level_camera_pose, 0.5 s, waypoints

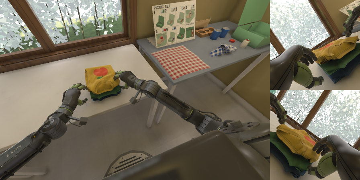R -95 478 427, -55 75 37, -56 -66 49, 43, tips 15 18 124, 21 76 125, 4 76 125, -13 77 122, -28 79 109. L -271 478 344, 10 73 68, 2 68 -73, 46, tips 15 -15 125, 21 -77 125, 4 -76 125, -13 -77 122, -27 -79 109. Base. Head -20 52. Camera 545, 0 79 61, 100 0 0
R476620357445575537444434549043t500500500i500500500m500500500r500500500l500500500 L432619336510573568502568427046t500500500i500500500m500500500r500500500l500500500 B500500500 E500500

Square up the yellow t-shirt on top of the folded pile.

R482620354445575537443434550045t500499500 L431619330510573568502568427044t500498500l499500500
